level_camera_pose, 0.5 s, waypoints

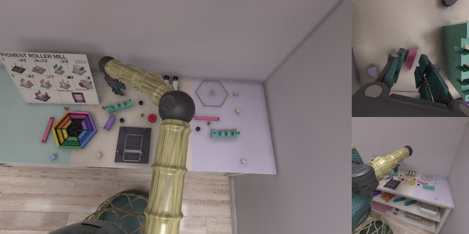R -282 953 526, 0 100 -1, -23 -1 -97, 32. Base. Camera 1000, 5 93 35, 100 -5 0
R429738381500600499477499403032 B500500500

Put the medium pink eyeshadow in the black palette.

R429744381500600500475501403032
